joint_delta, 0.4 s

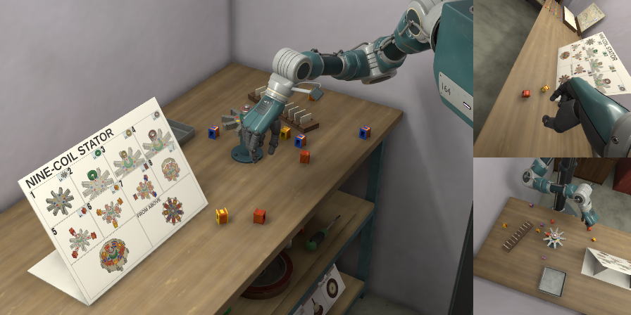R joints -8 48 3 126 50 -72 2, 424 -251 948, -1 0 -100, 92 38 -1, 21, tips 15 21 124, 15 72 126, 6 43 74, -10 41 66, -22 39 60. Torso joints 783. Base. Camera 895 1049 1858, -25 -80 -55, -95 30 -1

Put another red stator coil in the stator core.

R573483374411565557317499t501500500i500500500m500500500r500500499l500500500 B500500500
